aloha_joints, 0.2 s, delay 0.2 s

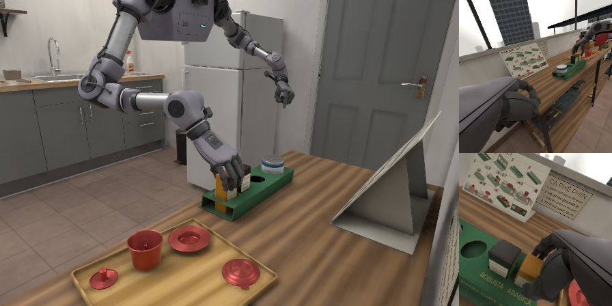R joints -14 30 109 29 -55 24, 425 -378 100, 2 24 -97, 99 -16 -2, 52, tips 15 13 124, 23 80 126, 5 80 126, -14 80 122, -35 81 110. L joints -30 70 116 109 -36 -35, 330 331 167, -13 -43 -89, -80 57 -16, 0, tips 33 -78 95, 26 -111 121, 5 -40 64, -11 -38 59, -27 -36 55. Torso joints 573. Base. Camera 754 -1034 435, -42 84 -34, 89 45 3
[-0.527, 1.214, 2.031, 1.895, -0.634, -0.611, 0.00, 0.033, -0.078, 0.095, 0.026, -0.111, 0.121, 0.005, -0.040, 0.064, -0.011, -0.038, 0.059, -0.027, -0.036, 0.055, -0.246, 0.530, 1.905, 0.501, -0.951, 0.418, 0.54, 0.015, 0.013, 0.124, 0.023, 0.080, 0.126, 0.005, 0.080, 0.126, -0.014, 0.080, 0.122, -0.035, 0.081, 0.110, 0.573, 0.000, 0.000, 0.000]

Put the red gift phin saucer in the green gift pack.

[-0.527, 1.215, 2.030, 1.896, -0.634, -0.612, 0.00, 0.033, -0.078, 0.095, 0.026, -0.111, 0.121, 0.005, -0.040, 0.064, -0.011, -0.038, 0.058, -0.027, -0.037, 0.055, -0.266, 0.640, 2.039, 0.530, -1.028, 0.542, 0.54, 0.015, 0.013, 0.124, 0.024, 0.079, 0.126, 0.005, 0.080, 0.126, -0.014, 0.080, 0.122, -0.035, 0.081, 0.110, 0.573, 0.000, 0.000, 0.000]
